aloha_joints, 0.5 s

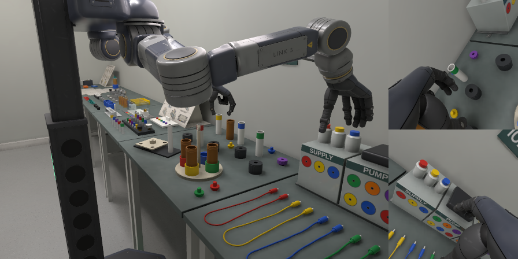R joints 91 80 -73 75 88 -68 -21, 451 -572 1063, 0 0 -100, 100 0 0, 96, tips 15 -12 123, 21 106 124, 4 106 125, -13 107 122, -28 104 102. L joints 16 99 -111 98 59 -47 70, 482 -41 987, 0 -1 -100, -86 51 0, 49, tips 15 -15 124, 24 -79 126, 6 -79 125, -10 -40 66, -21 -39 60. Torso joints 636. Base. Camera -179 -942 1245, 48 83 -29, 86 -51 -1
[0.282, 1.729, -1.943, 1.716, 1.028, -0.826, 1.218, 0.51, 0.015, -0.015, 0.124, 0.024, -0.079, 0.126, 0.006, -0.079, 0.125, -0.010, -0.040, 0.066, -0.021, -0.039, 0.060, 1.593, 1.399, -1.280, 1.301, 1.540, -1.190, -0.360, 1.00, 0.015, -0.012, 0.123, 0.021, 0.106, 0.124, 0.004, 0.106, 0.125, -0.013, 0.107, 0.122, -0.028, 0.104, 0.102, 0.636, 0.000, 0.000, 0.000]

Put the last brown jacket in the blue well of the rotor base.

[0.439, 1.673, -2.023, 1.454, 1.336, -0.554, 0.643, 0.51, 0.015, -0.014, 0.124, 0.024, -0.079, 0.126, 0.006, -0.079, 0.125, -0.010, -0.040, 0.066, -0.021, -0.039, 0.060, 1.593, 1.396, -1.281, 1.300, 1.538, -1.187, -0.362, 1.00, 0.015, -0.012, 0.123, 0.021, 0.106, 0.124, 0.004, 0.106, 0.125, -0.013, 0.107, 0.122, -0.028, 0.104, 0.102, 0.637, 0.000, 0.000, 0.000]
